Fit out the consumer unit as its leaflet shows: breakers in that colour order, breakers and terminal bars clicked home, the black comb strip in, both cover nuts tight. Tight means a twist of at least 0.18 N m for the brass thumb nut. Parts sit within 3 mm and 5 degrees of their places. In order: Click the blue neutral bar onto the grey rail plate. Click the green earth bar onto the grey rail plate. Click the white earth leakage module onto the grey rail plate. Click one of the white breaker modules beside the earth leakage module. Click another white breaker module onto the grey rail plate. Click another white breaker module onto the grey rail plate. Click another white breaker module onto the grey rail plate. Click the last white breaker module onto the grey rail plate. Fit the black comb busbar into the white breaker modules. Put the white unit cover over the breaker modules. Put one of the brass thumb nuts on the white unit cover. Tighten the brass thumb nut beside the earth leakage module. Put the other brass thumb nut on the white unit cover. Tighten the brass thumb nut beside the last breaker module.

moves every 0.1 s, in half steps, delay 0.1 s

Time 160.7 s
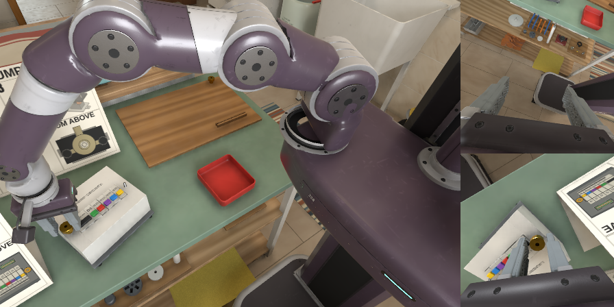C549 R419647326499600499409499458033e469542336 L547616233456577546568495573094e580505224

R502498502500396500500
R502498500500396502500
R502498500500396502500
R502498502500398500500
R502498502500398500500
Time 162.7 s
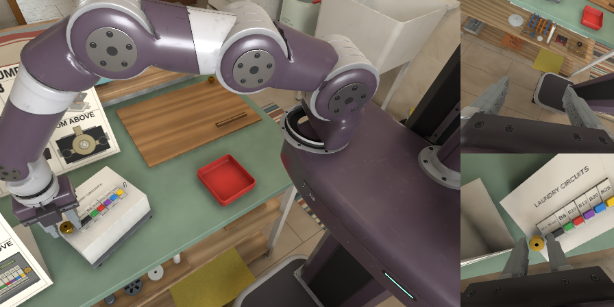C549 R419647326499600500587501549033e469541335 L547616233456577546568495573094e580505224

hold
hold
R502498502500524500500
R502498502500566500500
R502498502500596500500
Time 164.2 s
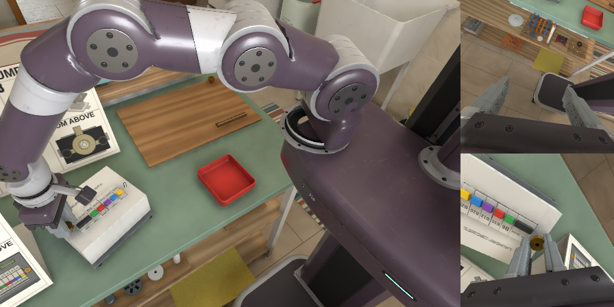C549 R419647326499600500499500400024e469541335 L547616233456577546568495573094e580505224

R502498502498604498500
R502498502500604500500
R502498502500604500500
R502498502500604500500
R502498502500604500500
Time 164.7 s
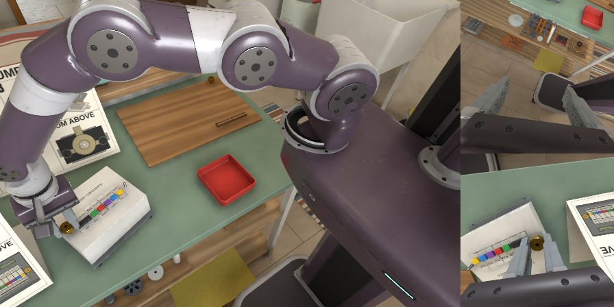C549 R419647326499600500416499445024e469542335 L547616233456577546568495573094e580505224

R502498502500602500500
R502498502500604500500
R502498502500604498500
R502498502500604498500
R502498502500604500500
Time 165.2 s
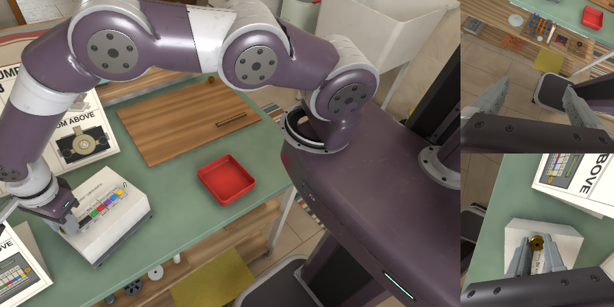C549 R419647326499600499408499539024e469542335 L547616233456577546568495573094e580505224

R502498502500604500500
R502498502500580500500
R502498502500538500500
hold
hold
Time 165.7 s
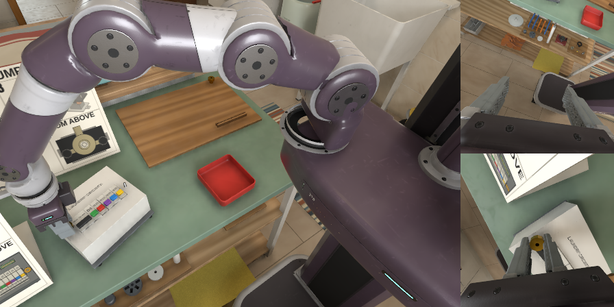C549 R419647326499600499451500587024e469542335 L547616233456577546568495573094e580505224

R502498502500500500515
R502498502500500500509
hold
hold
R502498500498492500500
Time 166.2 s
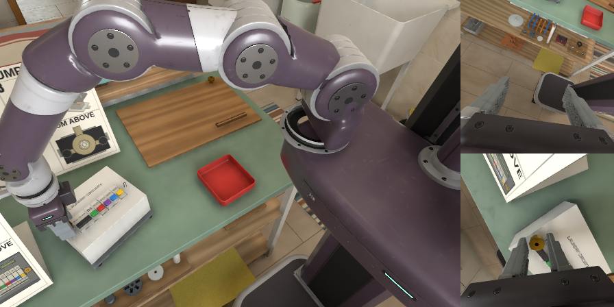C549 R419647326499600500451500587033e469542335 L547616233456577546568495573094e580505224

R502498500500456500500
R502498502500418500500
R502498502500400500500
R502498502500396500500
R502498500500396502500
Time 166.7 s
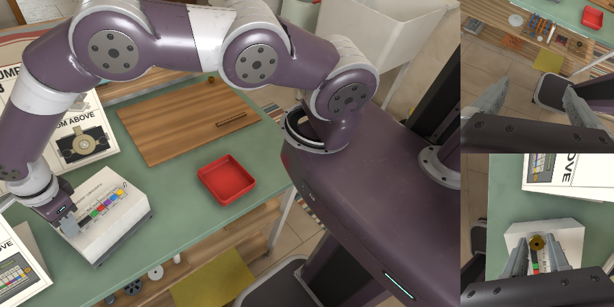C549 R419647326499600499410499543033e469542336 L547616233456577546568495573094e580505224

R502500500500398502500
R502498500500396500500
R502498502500396500500
R502498502500396500500
R502498502500396500500
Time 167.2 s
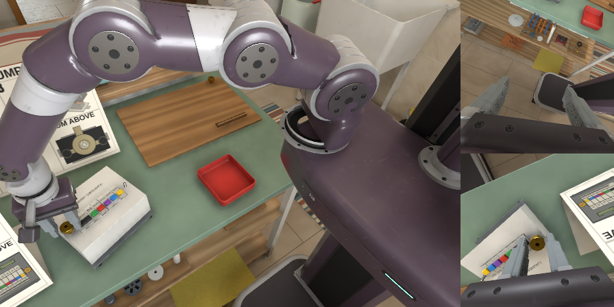C549 R419648326499600500414499449033e469542335 L547616233456577546568495573094e580505224

R502498500500396500500
R502498500500396500500
R502498500500396500500
R502498502500396502500
R502498502500398502500
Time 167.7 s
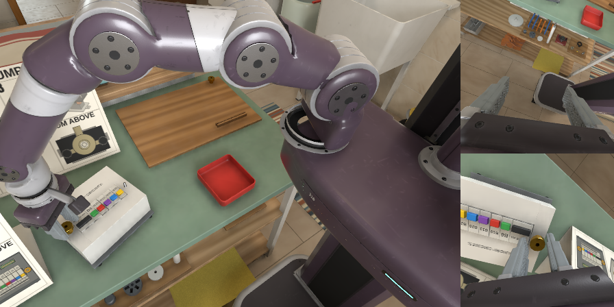C549 R419648326499600500495500400033e469542335 L547616233456577546568495573094e580505224

R502498502500396500500
R500496500500396500500
R502498500500396500500
R502498500500396502500
R502498502500398502500
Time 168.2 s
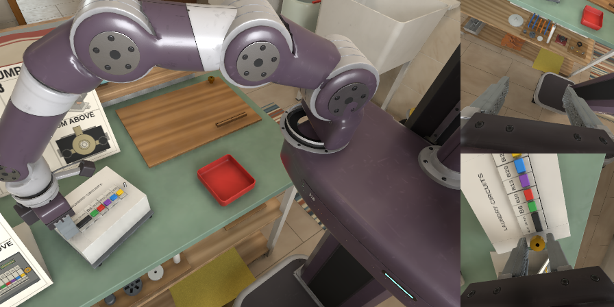C549 R419648326499600500580501440033e469542335 L547616233456577546568495573094e580505224

R502498502500398500500
R502498500500396500500
R502498500500396502500
R502498502500404502500
R502498502500440500500
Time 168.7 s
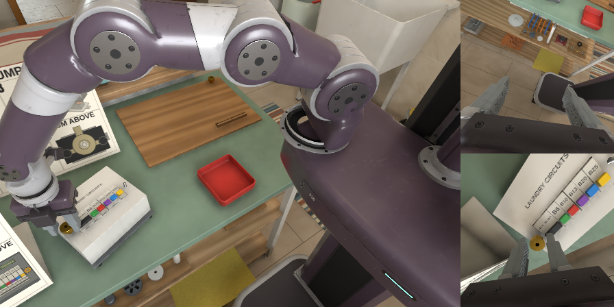C549 R419647326498600499594502533033e469542336 L547616233456577546568495573094e580505224

R502498500500478500500
hold
R502498502500502500467
hold
hold
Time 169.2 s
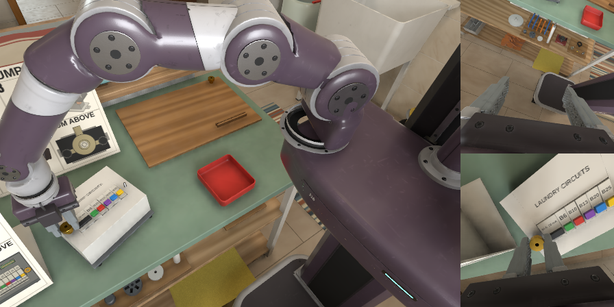C549 R419648326499600499587501549024e469542336 L547616233456577546568495573094e580505224

hold
R502498502500506500500
R502498502500542500500
R502498502500582500500
R502498502500600500500
R502498502500604500500
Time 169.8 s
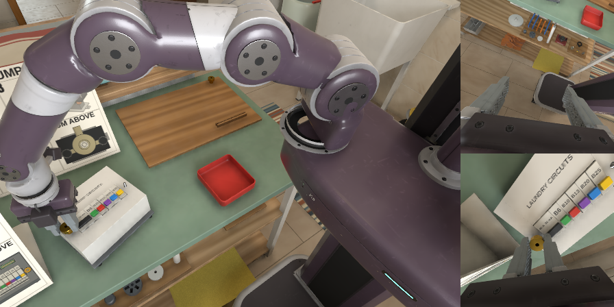C549 R419648326499600499598502519024e469542336 L547616233456577546568495573094e580505224

R502498502500604500500
R502498502500604498500
R502498502500604498500
R502498502500604498500
R502498502500604500500
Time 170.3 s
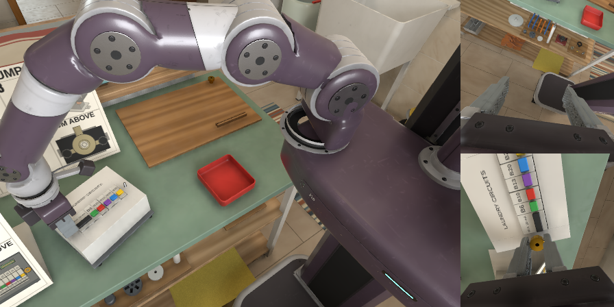C549 R419648326499600500570501429024e470542335 L547616233456577546568495573094e580505224

R502498502500604500500
R502498502498604500500
R502498502498604500500
R502498502498604498500
R502498502498604498500
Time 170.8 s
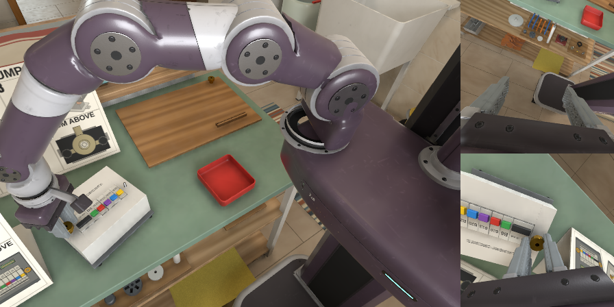C549 R419648326499600500480500402024e470542335 L547616233456577546568495573094e580505224

R502498502500604500500
R502498502500606500500
R502498502500604500500
R502498502500602500500
R502498502500604498500
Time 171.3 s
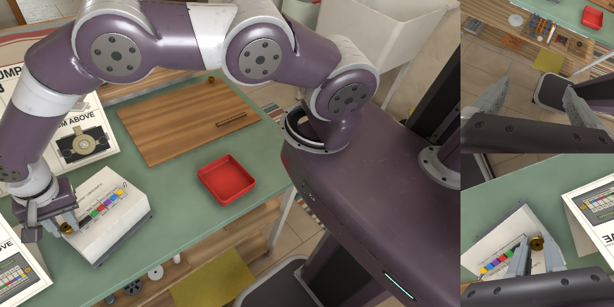C549 R419648326499600500407499462024e470543335 L547616233456577546568495573094e580505224

R502500502500604498500
R502500502500604500500
R502500502500604500500e494496500 Le498500502
R502500502500604500500
R502500502500596498500
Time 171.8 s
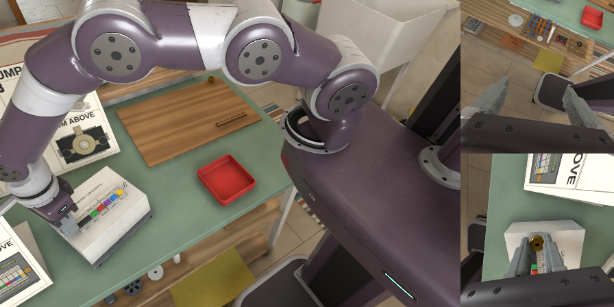C549 R419648326499600499417499556024e469542335 L547616233456577546568495573094e580505224

R502500502500560498500
hold
hold
R502500502500500500500
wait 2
R502500502500500500515
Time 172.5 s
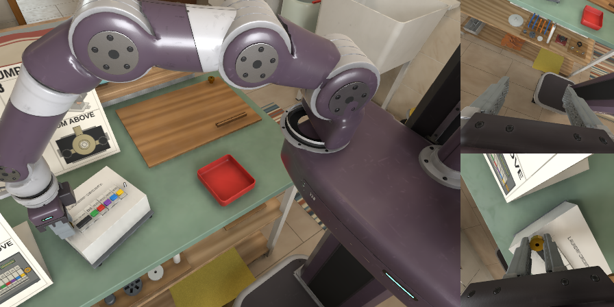C549 R419648326499600499451500587024e469542335 L547616233456577546568495573094e580505224

R502500502500500500509
hold
hold
R502496500500492500500
R502496500500456500500
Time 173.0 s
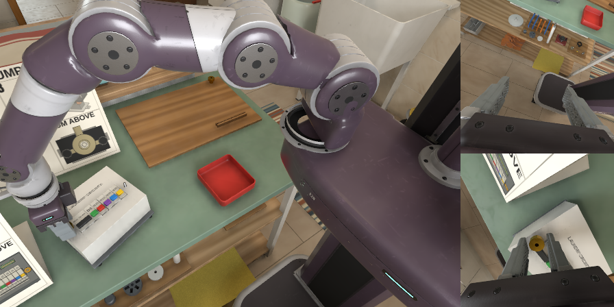C549 R419648326499600499451500587033e469542335 L547616233456577546568495573094e580505224

R502498500498416502500
R502498502498398502500
R502498502500394500500
R502498502500392500500
R502498500500392502500
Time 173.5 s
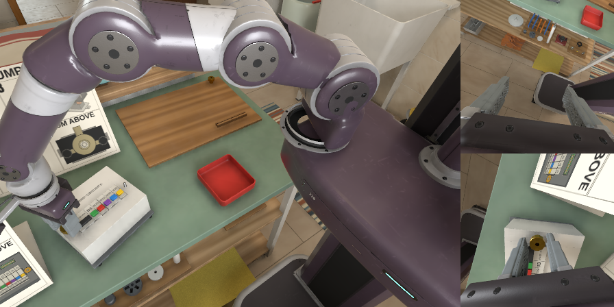C549 R419648326499600499403499523033e469542336 L547616233456577546568495573094e580505224

R502498500500394502500
R502498502500394500500
R500498502500394500500
R502498502500394500500
R502498500500394500500
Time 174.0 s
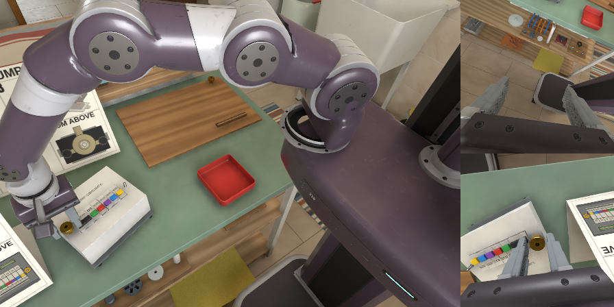C549 R419648326499600499429499430033e469542336 L547616233456577546568495573094e580505224

R502498500500394502500
R502498500500394502500
R502496502500392500500
R502498502500394500500
R502498502500394502500
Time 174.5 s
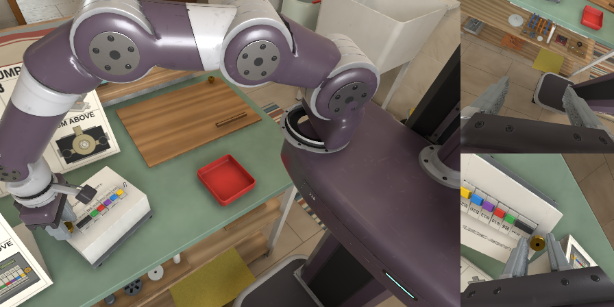C549 R419648326499600500521500402033e469542336 L547616233456577546568495573094e580505224

R502498500500394502500
R502498500500394500500
R502498500502394500500
R500498502500394502500
R500498500500394502500
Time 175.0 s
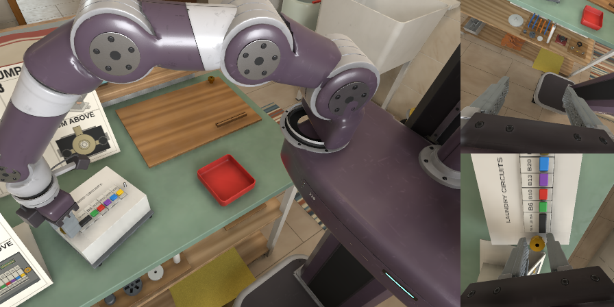C549 R419648326499600500594501466033e469542335 L547616233456577546568495573094e580505224

R502498502500394502500
R502498502500394502500
R502498500500394500500
R502498500500394500500
R502498500500400502500
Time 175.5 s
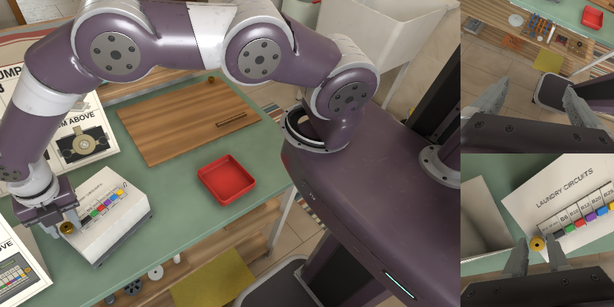C549 R419648326499600499585502553033e469542336 L547616233456577546568495573094e580505224

R502498502500438502500
R502498502500478500500
hold
R502498500500502500467
hold
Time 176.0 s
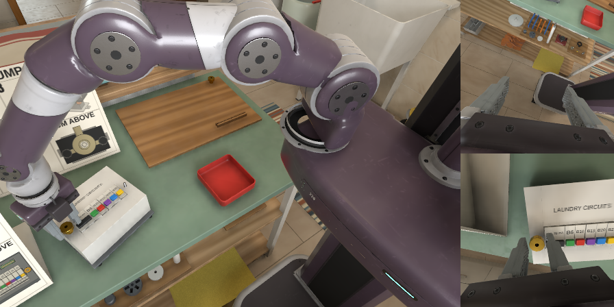C549 R419648326499600499551501586033e469542336 L547616233456577546568495573094e580505224

R502498500500500500500
hold
R502498502
hold
R502498502500508500500
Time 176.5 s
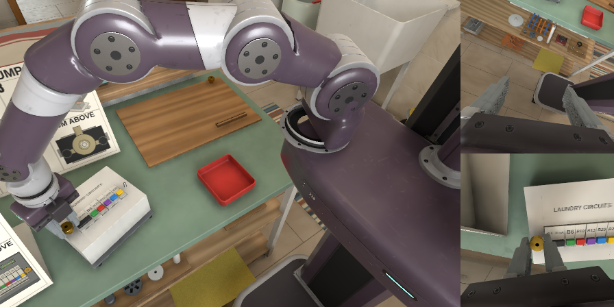C549 R419648326499600499551501586024e469542336 L547616233456577546568495573094e580505224

R502498502500542500500
R502498502500580500500
R502498502500598500500
R502498502500600500500
R502498502500602500500
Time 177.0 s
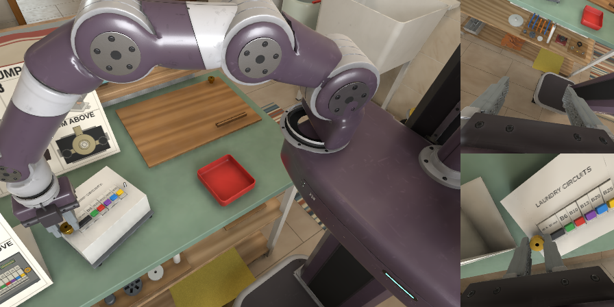C549 R419648326498600500591502542024e470542336 L547616233456577546568495573094e580505224

R502498502500602500500
R502498502500600498500
R502498502500600498500
R502500502500602500500
R502500502500602500500
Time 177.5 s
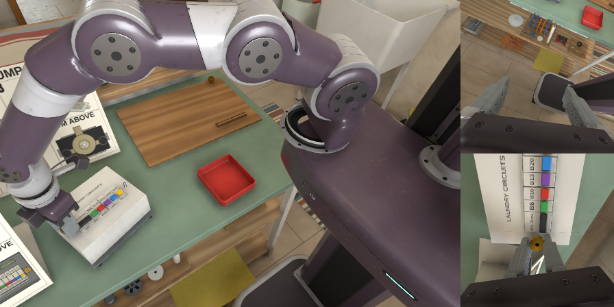C549 R419648326498600500587501450024e470542335 L547616233456577546568495573094e580505224

R502500502498602498500
R502500502498602498500
R502500502500602500500
R502500502500602500500
R502500502500600498500
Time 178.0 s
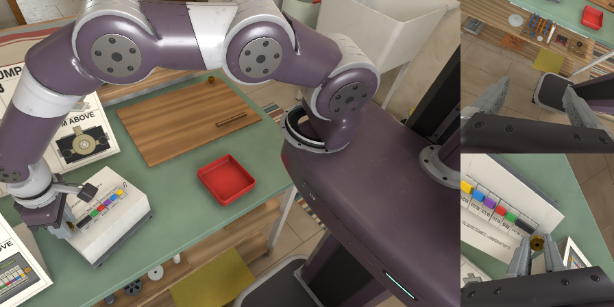C549 R419648326499600500509500400024e470543335 L547616233456577546568495573094e580505224

R502500502500600498500
R502500502500602500500
R502500502500602500500e494496500 Le498500502
R502500502500600500500
R502500502500600500500
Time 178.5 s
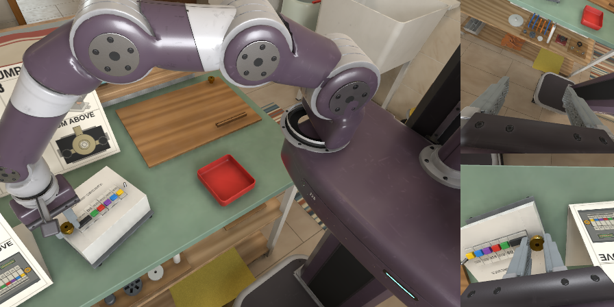C549 R419648326499600500424499435024e469543335 L547616233456577546568495573094e580505224

R502500502500602500500
R502500502500602500500
R502500502500600500500
R502500502500594500500
R502500502500560500500
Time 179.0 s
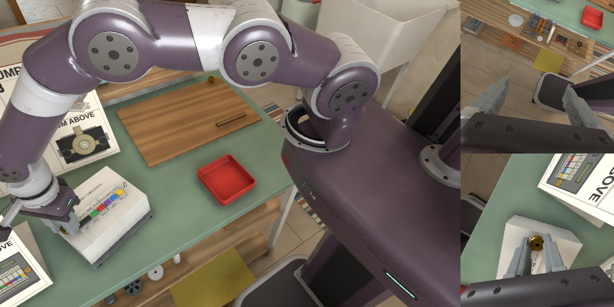C549 R419648326499600500403499524024e469542335 L547616233456577546568495573094e580505224

hold
R502500502500506500500
hold
hold
R502498502500514500500
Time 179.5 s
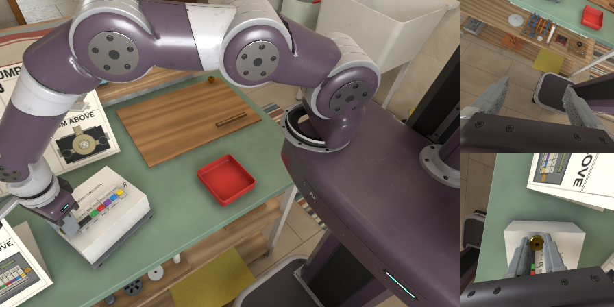C549 R419648326499600499409499541024e469542335 L547616233456577546568495573094e580505224

R502498500500526500500
R502498500500520500500
hold
R502498502498504500500
hold
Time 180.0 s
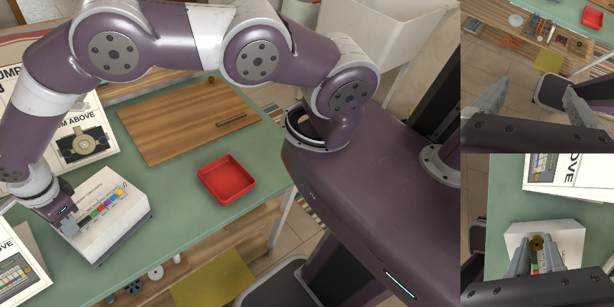C549 R419648326499600499414499551025e469542335 L547616233456577546568495573094e580505224

hold
R502500502500500500514
R502502502500500500511
hold
hold
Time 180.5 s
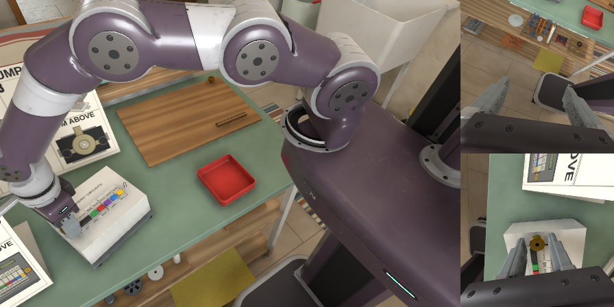C549 R419649326499600499414499551036e469542336 L547616233456577546568495573094e580505224

hold
R502498500
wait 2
R502464504
R503434514498498502506
R506434552494498506500
R511454591489500513500
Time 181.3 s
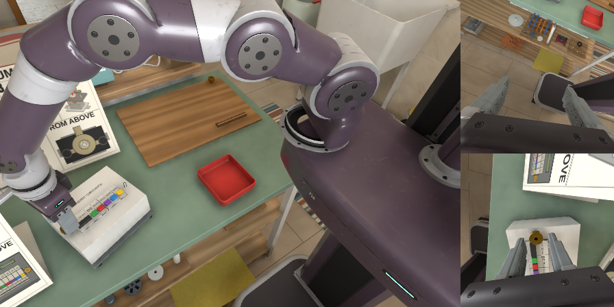C549 R419642327498600498414499551042e471536337 L547616233456577546568495573094e580505224

R512476609485500519500
R510494606484500523500
R506502588488498525500
R503502570492496523500
R504500556493496521500
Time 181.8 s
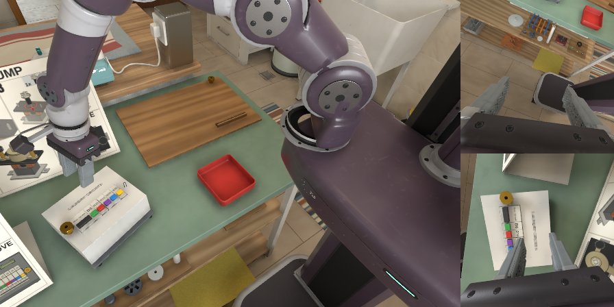C549 R421636353480597486414490551042e476526357 L547616233456577546568495573094e580505224

R506498550495496520500
R505498548497496520500
R503500548497496518500
R502500552497496520500e523512536
R504498556500496524500
